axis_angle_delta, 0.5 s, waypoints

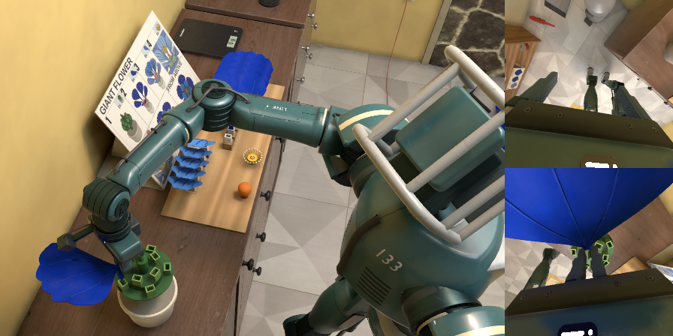R 551 -138 253, 0 1 -100, 48 -87 -1, 11. L 407 235 298, 0 0 -100, 0 -100 0, 110. Base. Camera 467 447 1242, -17 -61 -78, -98 21 5

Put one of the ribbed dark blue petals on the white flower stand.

right position: -0.1 -0.1 -1.3; rotation: -0.53 0.83 0.15 0.3; gripper: 0.9
base: 0.0 0.0 0.0
